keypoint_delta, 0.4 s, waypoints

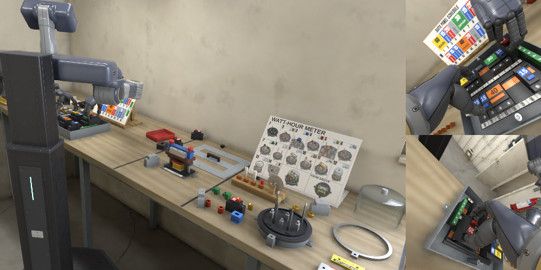R -598 559 1707, -16 98 10, -63 -2 -78, 43, tips 15 16 124, 24 78 125, 6 70 125, -10 43 56, -22 42 51. L -764 552 1746, 0 100 0, -67 0 -74, 81, tips 15 1 125, 24 -94 125, 7 -95 125, -10 -40 66, -21 -39 59. Base. Camera 658, 3 34 94, 100 -9 0

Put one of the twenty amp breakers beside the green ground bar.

R500528500491500490509500512t502521496i499487498m499490497r500500500l501499501 L500500500497500496503500503t500501500i500500500m500500500r500501499l500500500 B500500500
